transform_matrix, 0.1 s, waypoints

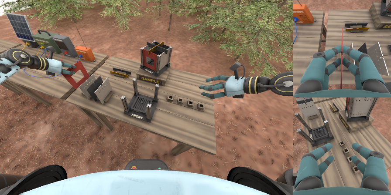R 446 -280 256, 54 54 -64, 71 -71 0, 46, tips 19 -31 131, 19 31 131, -19 31 131, -19 -30 131. L 617 457 222, 66 -26 -71, -37 -93 0, 0, tips 19 5 130, 19 -6 131, -19 -6 131, -19 5 130. Base. Camera 127 1 596, 60 0 -80, 1 -100 0
right matrix: 0.454 0.707 0.542 0.446 0.457 -0.707 0.540 -0.280 0.765 0.002 -0.644 0.256; gripper: 0.046; thumb: 0.019 -0.031 0.131; index: 0.019 0.031 0.131; middle: -0.019 0.031 0.131; ring: -0.019 -0.030 0.131
left matrix: 0.657 -0.367 0.658 0.617 -0.262 -0.930 -0.257 0.457 0.706 -0.004 -0.708 0.222; gripper: 0.000; thumb: 0.019 0.005 0.130; index: 0.019 -0.006 0.131; middle: -0.019 -0.006 0.131; ring: -0.019 0.005 0.130
base: 0.000 0.000 0.000

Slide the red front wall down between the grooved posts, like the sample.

right matrix: 0.454 0.707 0.542 0.445 0.457 -0.707 0.540 -0.280 0.765 0.002 -0.644 0.256; thumb: 0.019 -0.032 0.131
left matrix: 0.562 -0.608 0.561 0.582 -0.427 -0.794 -0.433 0.388 0.709 0.004 -0.705 0.309; thumb: 0.019 -0.019 0.114; index: 0.019 0.029 0.102; middle: -0.019 0.029 0.103; ring: -0.019 -0.029 0.103
